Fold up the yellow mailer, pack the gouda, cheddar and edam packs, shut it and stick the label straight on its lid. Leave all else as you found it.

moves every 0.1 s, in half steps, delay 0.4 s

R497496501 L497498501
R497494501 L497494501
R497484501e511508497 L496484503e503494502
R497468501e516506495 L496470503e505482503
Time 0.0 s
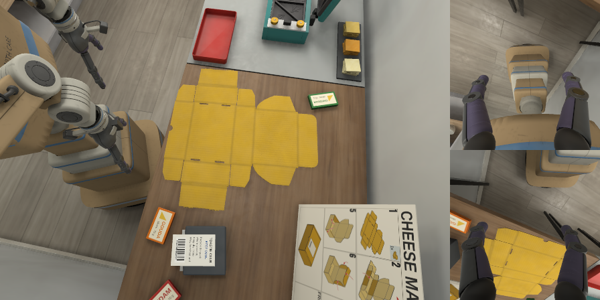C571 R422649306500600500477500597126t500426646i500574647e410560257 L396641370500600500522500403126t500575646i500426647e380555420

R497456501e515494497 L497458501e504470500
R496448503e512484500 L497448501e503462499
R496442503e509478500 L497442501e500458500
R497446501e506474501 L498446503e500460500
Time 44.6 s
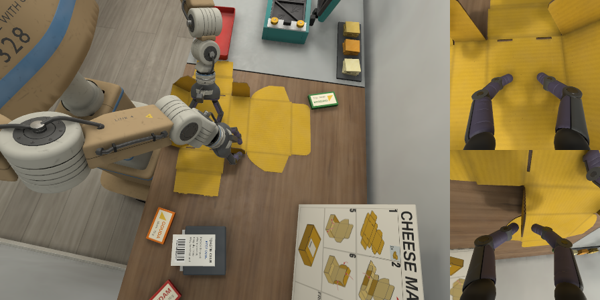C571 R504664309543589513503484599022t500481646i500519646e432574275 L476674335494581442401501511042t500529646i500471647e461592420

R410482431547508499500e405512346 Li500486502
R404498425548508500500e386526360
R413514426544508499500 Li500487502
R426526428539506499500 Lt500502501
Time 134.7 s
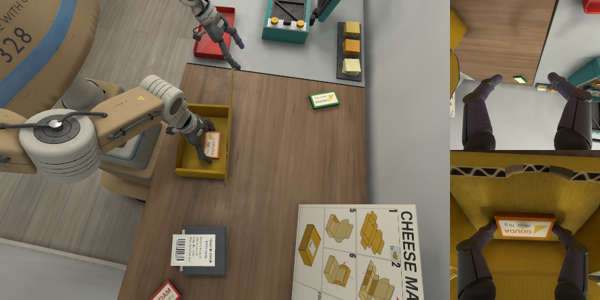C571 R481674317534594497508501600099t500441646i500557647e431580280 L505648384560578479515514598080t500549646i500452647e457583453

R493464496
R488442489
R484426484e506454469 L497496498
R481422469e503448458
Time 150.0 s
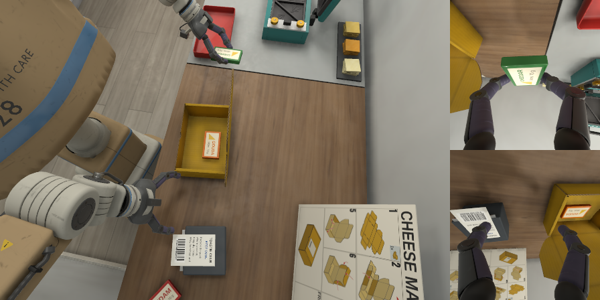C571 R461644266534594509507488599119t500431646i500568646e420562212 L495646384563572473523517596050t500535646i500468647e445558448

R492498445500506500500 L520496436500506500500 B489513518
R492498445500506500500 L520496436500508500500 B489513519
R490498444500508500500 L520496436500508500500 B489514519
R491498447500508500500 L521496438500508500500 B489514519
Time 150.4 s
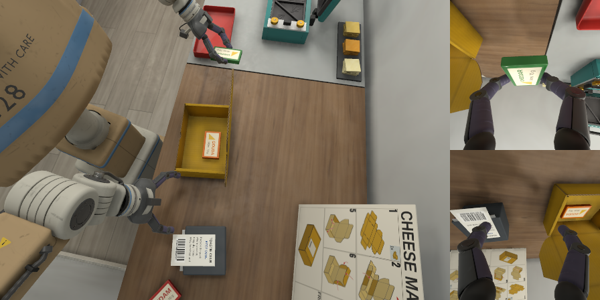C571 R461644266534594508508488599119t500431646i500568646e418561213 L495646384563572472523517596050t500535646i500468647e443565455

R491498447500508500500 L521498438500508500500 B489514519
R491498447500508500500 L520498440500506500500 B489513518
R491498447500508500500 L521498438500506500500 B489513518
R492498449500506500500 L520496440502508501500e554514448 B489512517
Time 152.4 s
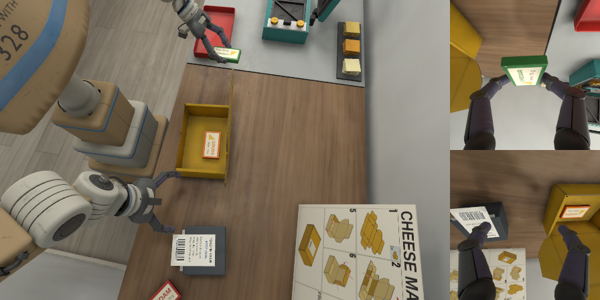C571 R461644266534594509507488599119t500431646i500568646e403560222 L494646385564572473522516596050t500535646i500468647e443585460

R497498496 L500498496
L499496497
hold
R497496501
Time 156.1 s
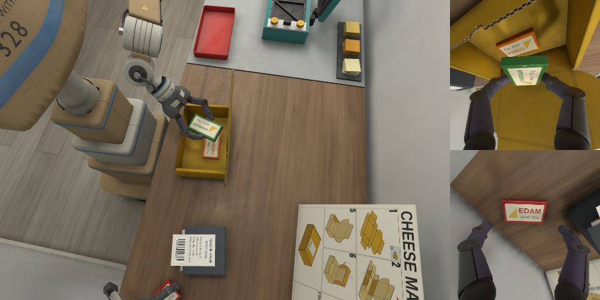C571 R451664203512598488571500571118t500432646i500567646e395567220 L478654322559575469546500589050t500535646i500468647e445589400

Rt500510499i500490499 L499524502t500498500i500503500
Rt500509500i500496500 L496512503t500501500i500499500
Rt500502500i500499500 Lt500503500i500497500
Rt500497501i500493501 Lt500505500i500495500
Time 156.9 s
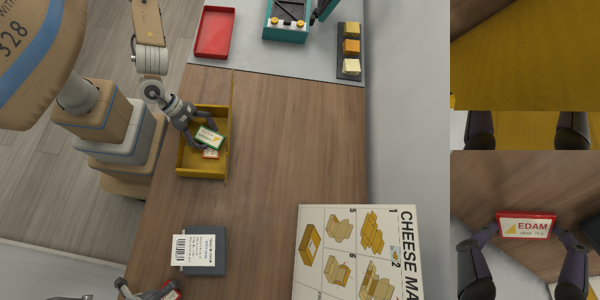C571 R450675203513598488571500571093t500446646i500555646e398573223 L480671321559574469546500589054t500537646i500467646e440594397

R498444503 L496480503i500491500
R500398504i500486499 L495462504e511482501
R500384516500498500500t500509501i500483500 L490442513498498503500i500502501e517478514
R505394532500494500500 L490430522494492510500i500506501e521482528
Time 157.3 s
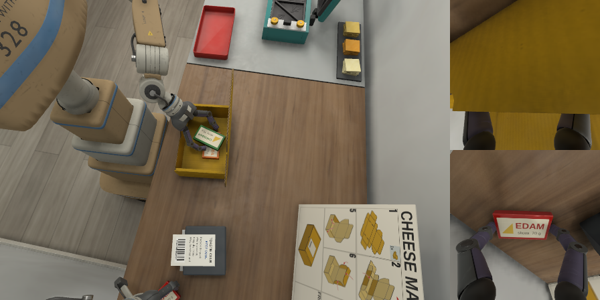C571 R450675203512598488571500571090t500443646i500549647e398573223 L480671321559574469546500589069t500544646i500459646e441595397

R508416551499490502500 L490430534487486518500e520492539
R513438567499488502500 L492436543484482525500i500504500
R519460589500484500500t500511500i500485500 L493450558478476536500
R524478605502478501500e537488516 L491464569473470544500
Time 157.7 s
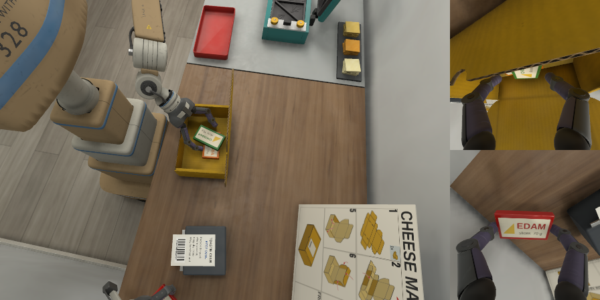C571 R451659204513598488570499571089t500445646i500551646e393565219 L479665322559575469546501589076t500544646i500451646e443592399

R524494617502476501500e550492526 L492476576470466550500e502504545
R525500622500476500500 L494480577468464553500t500495500i500506500e501514588
R527502623500476500500 L498478577464462556500t500489500i500512500e499506596
R527502628502474501500 L504468574461462556500t500489500i500512500e498490598
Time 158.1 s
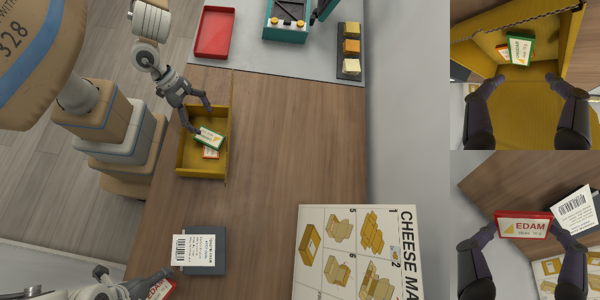C571 R454646217514598488564500577089t500444646i500550647e394560219 L477652330549581466532519593070t500544646i500457647e447592410

R524504624502474501500 L510462563464462556500t500488500i500512500e498486581
R527502623500474500500 L514454556464462556500t500498500i500502500e497478571
R527502623500476500500 L523446545464464556500t500495499i500508499e495478557
R529504624503478499500 L531440536464464556500t500494500i500505500
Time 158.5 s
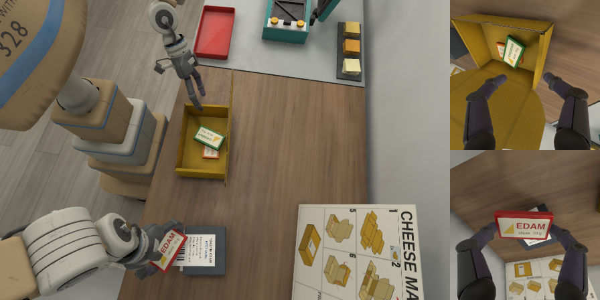C571 R460646242516598491549500587089t500445646i500550647e405559226 L475647345527586456496547588060t500538646i500462647e447594429

R529506624503478499500e563498588 L535438524464462556500t500495500i500505500e500484525
R530506622500480500500e558496597 L534438512465464554500t500499500i500503500e503480515
R531504621500482500500e551504602 L537438500466464552500t500495499i500509498
R532508623501482498500e543510607 L540438490465462554500t500499500i500501500
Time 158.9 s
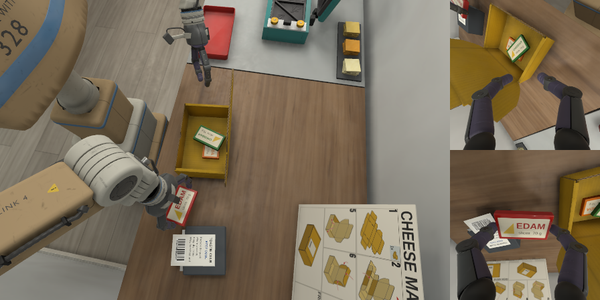C571 R466648268516598494532501595089t500445646i500550647e419559238 L478638356508579439453557568042t500530646i500471647e446590444

R531508621501484498500 L540442481465464554500
R530508613501486498500 L542442475463464553500
R517504572501490498500 L541440472463462553500
R504500525 L537444475467464550500
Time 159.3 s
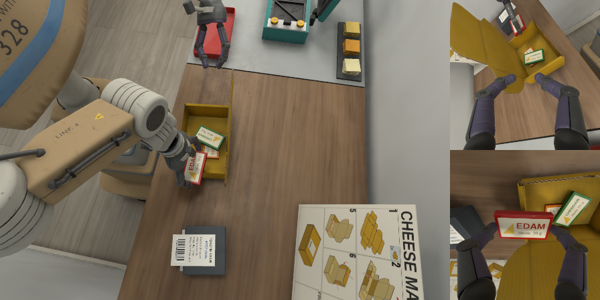C571 R473650295517599496518501598089t500445646i500550647e432560258 L486625359498562422418544537029t500524646i500478646e446587448

L521464482480478532500
hold
R497496496
L496496500
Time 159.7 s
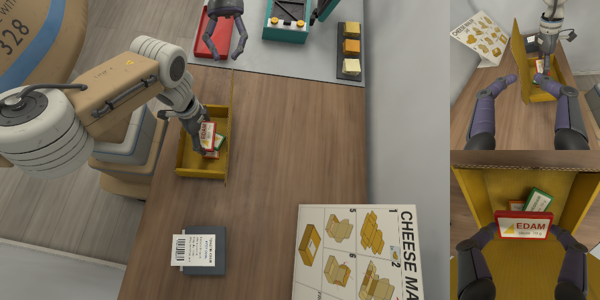C571 R479652317517599498508500600089t500445646i500550647e437562278 L496613354501539408401513504029t500524646i500478647e447589444

hold
hold
R496496495 L495496497
L494496494
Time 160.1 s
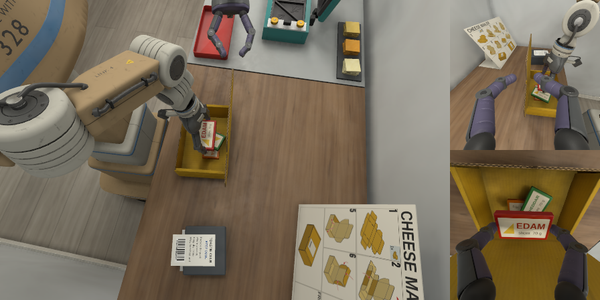C571 R479652317518598499508500600089t500445646i500550647e437562278 L499608352505531405400498494029t500524646i500477647e447591442

R496496495
hold
L494496499500498500500
hold
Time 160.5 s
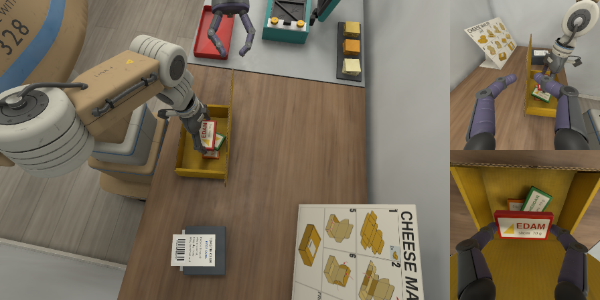C571 R479652317518598499508500600089t500445646i500550647e437562278 L499608352505531405400498494029t500524646i500477647e447591442

R499504502 L495500493500500500500t500499500i500501500
R503522511 L497506473t500496499i500506499
R505538519 L498512455t500499500i500501500
R505544516 L498514446501500498500t500496499i500505499
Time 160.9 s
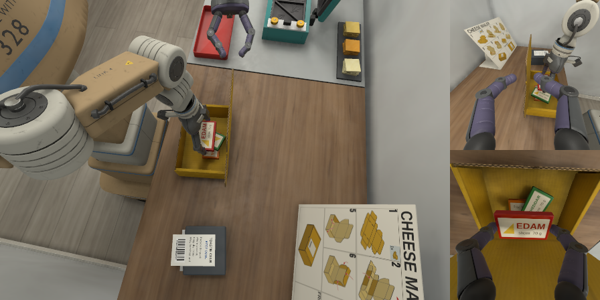C571 R479652316518598499508500600089t500445646i500550647e437562277 L499608352505531405400498494029t500524646i500477647e446592442

R500544509 L496514445t500501500i500501500
R498542503 L495514444t500497499i500505498
R497536501t500507501i500490500 L496510454t500497501i500504501
R497520498t500502500i500498500 L496504475i500503501
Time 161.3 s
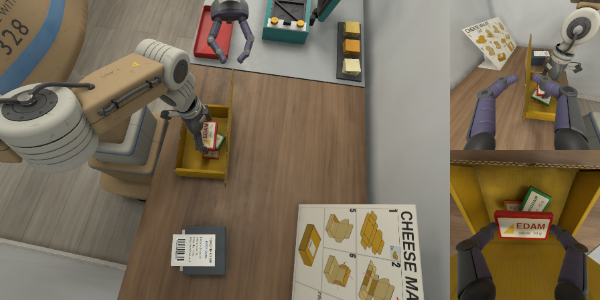C571 R480656318517598499508500600089t500445646i500550647e437565281 L499610347505531405400498494024t500521646i500480646e447592439

R497508498t500498500i500502500 L496500491t500497501i500503501
R497500498500500500500t500497500i500503500 L496498500t500495500i500505500
Rt500494500i500507500 Lt500494500i500505500
Rt500492500i500511500 Lt500494500i500505500
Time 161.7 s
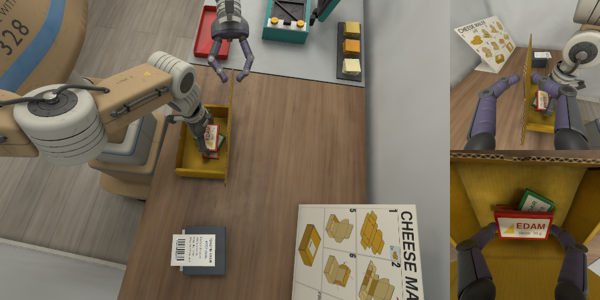C571 R481666320517598499508500600089t500444646i500550647e437572285 L499613336505531405400499494018t500519645i500484646e448592430

Rt500496500i500508500 Lt500495500i500505500
Lt500494500i500505500
Lt500498499i500501499
Rt500501500 Lt500496498i500506497
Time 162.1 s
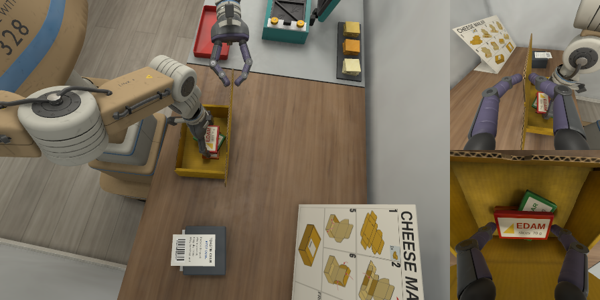C571 R481667320517598499508500600097t500440646i500554647e437572285 L499614335505531405400499494008t500513646i500489647e448592430

Lt500494496i500511494
R496492500 Lt500490495i500516492
R496476500 Lt500488494i500518491
R494460494502502501500
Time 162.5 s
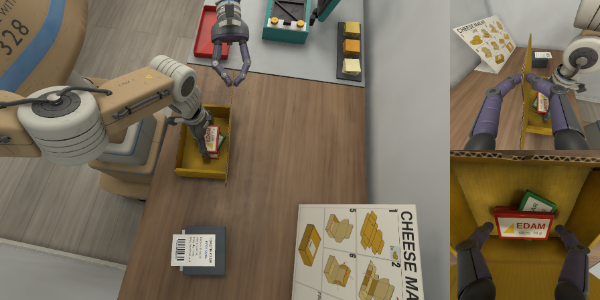C571 R481667320517598499508500600109t500436646i500562647e437572285 L499614335505531405400499494001t500509646i500491647e448592430

R490446481509510500500
R484444463515522502500 L493496501498500487500
R479444444521532503500e486474403 L487498499496500454500
R474450432529542505500e470484382 L479500500495500424500
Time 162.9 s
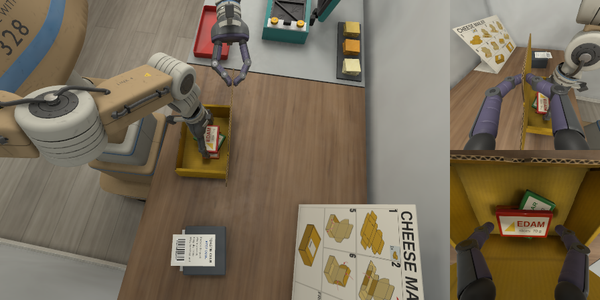C571 R480664320517598499508500600109t500437646i500562647e437571285 L499614335505532405400499494000t500508645i500493646e448592430

R470462419538554505500e450500364 L469502501493500411500
R470474407544562507500 L463508500493500411500
R470478398550566510500 L461514501493500411500
R475476394552568513500t500508500i500492500 L461520501492500408500e451542525
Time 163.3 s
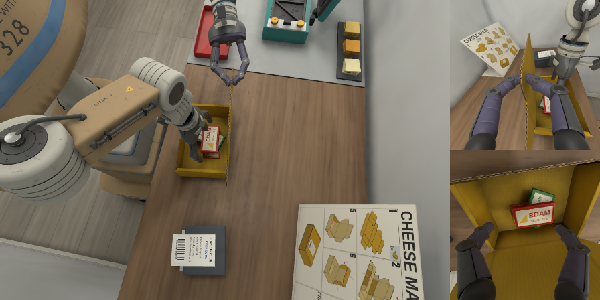C571 R477653311517598508525488596109t500437646i500562647e435566270 L498614335512528405402520494000t500507645i500493646e446596432

R483472399552566518500t500512500i500488500 L465526501493500414500
R492466404553566520500i500489500 L470534504494500416500t500491496
R508462420553562525500t500506500i500489500 L476540502496500422500
R526458434554560530500t500504500i500488500 L481544501496500426500t500494497i500524488
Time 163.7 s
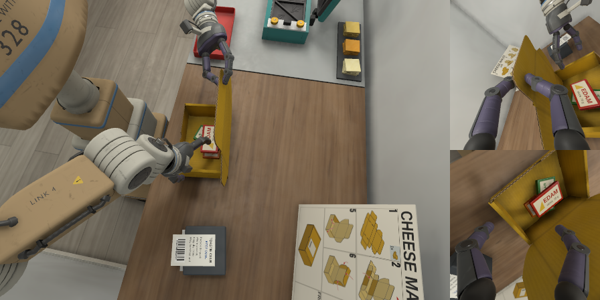C571 R472648292521593531565463567108t500437646i500562647e420567240 L491615335525511404434574491000t500507645i500491647e435609441

R544456451555556533500t500505500i500488500 L487548502496500429500
R561456465557554537500t500507500i500488500 L494548503495500431500t500497498
R578458489559552538500t500508500i500488500 L501540503498498439500
R579462503552544534500t500508500i500488500 L503532502499498453500
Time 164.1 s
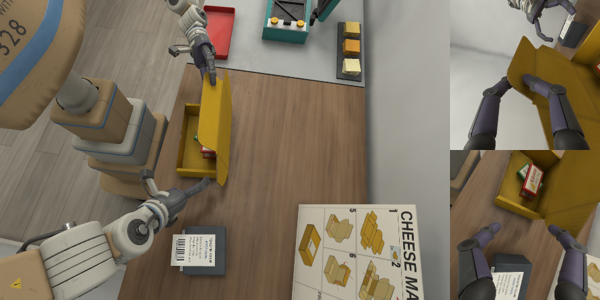C571 R472640274527580553591461514081t500449646i500547647e402570224 L485619336525490404487598486000t500503644i500487648e427615443

R547476506528524520500t500510500i500488500 L503518502500500472500t500495498
Rt500512500i500495500 L499504502501500498500t500496499i500514494
R495496502500502500500t500512500i500496500 L495488502503500531500t500499500i500503499
Rt500502500i500497500 L495476502506500563500t500501500i500498500
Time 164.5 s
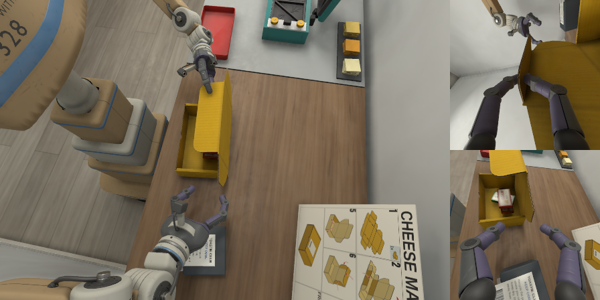C571 R486631268532561572594492466058t500458646i500533647e408572228 L485627335518477404533593483000t500505644i500490646e428616437

R496498503t500503499i500491498 L499468502507502582500t500503500i500497500
Rt500502500i500499500 L503462502507500593500t500508500i500495499
Rt500507499i500494498 L511464501507500593500t500517501i500486499e512486520
Rt500504500i500503500 L511468501505500581500t500516501i500485499
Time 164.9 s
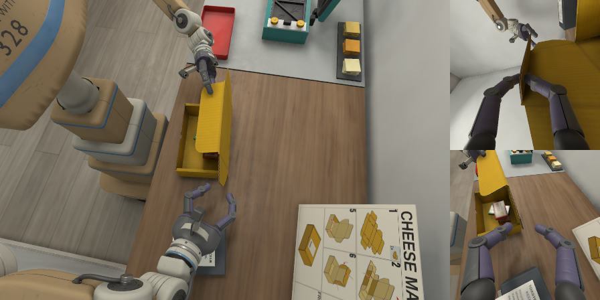C571 R490629269533558575591501459036t500472646i500525647e414572234 L485627335520479404526595484000t500505645i500489647e428616436

Rt500501500 L508478502503500552500i500490500
Rt500500501i500504501 L501486514502500529500i500498500
L492492555504498525500i500502500
L487494589505494532500i500501500
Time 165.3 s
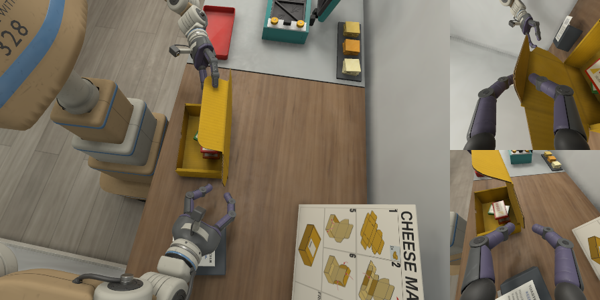C571 R490630269533558575591500459027t500476646i500519646e414572234 L487621335527500404462592489023t500518645i500479646e427616443

L494500596506490542500t500496500i500505499
L509508583510488552500t500500501i500501500
L518514570512484560500t500495499i500508498
L526516560514480565500t500499500i500500501
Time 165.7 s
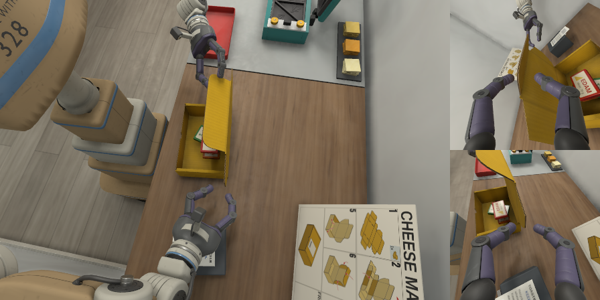C571 R490630268533558575591500459030t500476646i500523646e414572234 L487619342527509404440579491034t500525645i500474646e428613447

L528520548516480566500t500501500i500500501
L530524533519478568500
L528526507522476567500
L525526489520478559500
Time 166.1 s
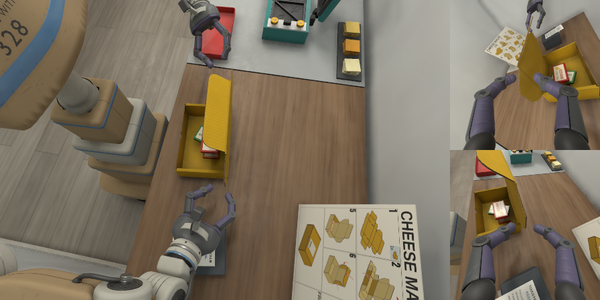C571 R490630269533558575591500459030t500476646i500523646e414572234 L489622359530527409415551488026t500521645i500479645e426609459

L513514489511488534500
L501502498506496510500
hold
L496496503
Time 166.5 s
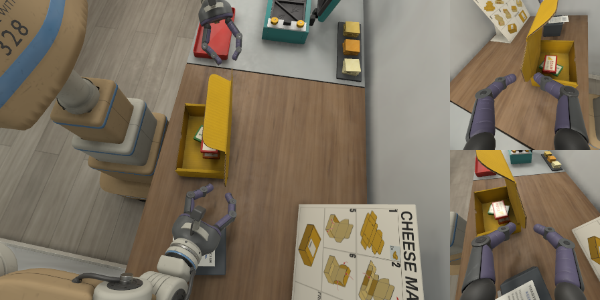C571 R490630269533558575591500459030t500476646i500523646e414572234 L496628364524552418403508476030t500523646i500477647e435601456

hold
hold
R496496507 L499498502
R495496509 L501498503
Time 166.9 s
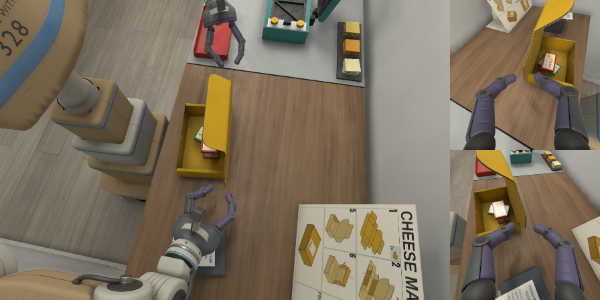C571 R490630269533558575591500459030t500476646i500523646e414572233 L497630363522558421404500473030t500523646i500477647e439598451

L501498503
hold
hold
R504508518t500504499i500497500 L501508487t500497500i500504500
R510520535i500497499 L506520473t500498500i500504499
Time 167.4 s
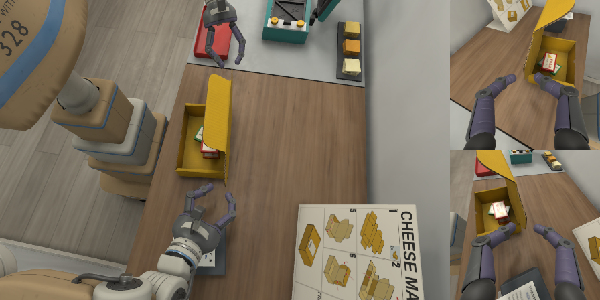C571 R490630269533558575591500459030t500476646i500523646e413572233 L497630363522558421404500473030t500523646i500477647e440598451

R513526542t500507498i500491498 L508526465t500494498i500510497
R512522539t500501500i500498500 L506524469500498500500t500499500i500502499
R505512524t500503499i500495499 L502512480t500496499i500505498
R499502511t500502501i500498501 Lt500498501i500501501
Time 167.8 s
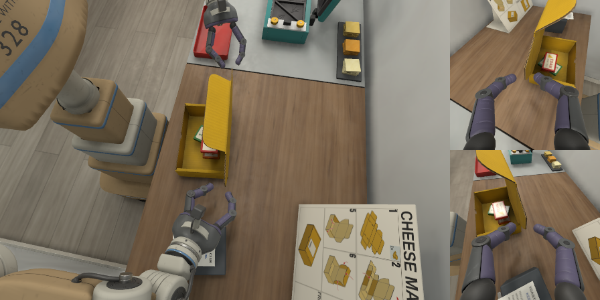C571 R491630270533558575591500459029t500477646i500522646e414573234 L498630362522558421404501473028t500523646i500478647e440598450

Rt500503501 Lt500497501i500501502
Rt500503501i500498501 Lt500498501i500501502
Rt500504500i500496500 L498498503t500496501i500503501
Rt500505500i500496500 Lt500495500i500505500
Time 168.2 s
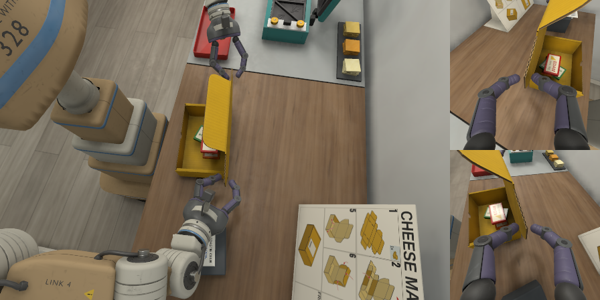C571 R494636277533558575591501459019t500482645i500517645e417576238 L500636355522558422404500473018t500519645i500484645e441600444

Rt500505500i500496500 Lt500495500i500505500
R495496504t500505500i500496500 Lt500494500i500505500
Rt500505500i500496500 Lt500495500i500505500
Rt500505500i500498500 Lt500499500i500505500
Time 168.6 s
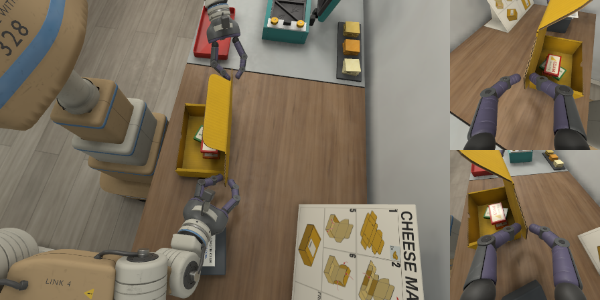C571 R494635277533558575591500459011t500486646i500514646e417576238 L500636355523558422404500472013t500515646i500486647e441600444

Rt500503498i500494497 Lt500497498i500504498
Rt500506496i500488494 Lt500493496i500510495
Rt500509495i500484492 Lt500488494i500515492
R493498505500502500500 L495498502
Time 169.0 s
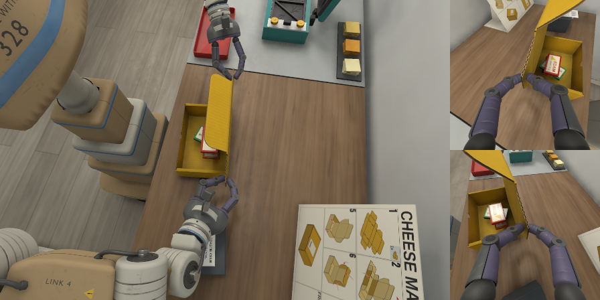C571 R494635277533558575591500459002t500492646i500510647e417576238 L500636355523558422404500472002t500509647i500491647e441600444

R479500509503510499500 L481498501497490498500e483516514
R465500510506522497500i500486494e422540447 L466498499495478497500i500515493e462536527
R456500517507530495500 L457500492490470497500t500490496e448550523
R457500524508534493500 L457500483489466496500
